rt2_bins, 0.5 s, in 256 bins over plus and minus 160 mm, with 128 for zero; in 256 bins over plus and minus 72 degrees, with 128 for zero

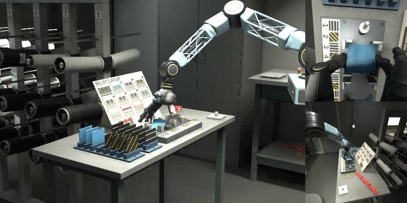R 786 13 907, 11 23 -97, 92 -38 1, 79, tips 0 -37 176, 30 107 170, 0 65 179, -30 107 170. Base. Camera 391 2115 1509, 20 -95 -22, -98 -20 0

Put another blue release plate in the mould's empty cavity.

0 128 128 128 128 128 128 91 128 110 130 128 128 128 128 149 127 128 128 128 128 128 128
